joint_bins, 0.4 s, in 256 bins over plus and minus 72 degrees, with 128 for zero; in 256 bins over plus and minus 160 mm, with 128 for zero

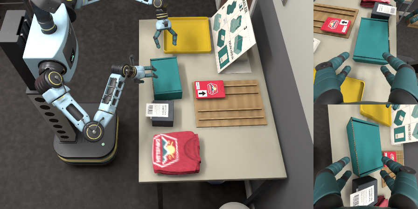R joints 45 40 -56 126 39 -76 66, 483 -37 968, 53 36 -77, 83 -3 56, 70, tips 19 -43 131, 19 43 131, -19 43 131, -19 -43 131. L joints 64 50 -65 81 107 -66 33, 576 176 959, 14 -66 -73, -98 -22 1, 73, tips 19 45 131, 19 -45 131, -19 -45 131, -19 45 131. Torso joints 710. Base. Camera 558 -959 2328, -2 48 -87, 100 1 -2

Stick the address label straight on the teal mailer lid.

130 123 126 123 127 127 127 160 128 128 128 128 128 128 128 128 128 128 128 128 127 126 129 121 130 126 123 167 128 128 128 128 128 128 128 128 128 128 128 128 128 99 98 121
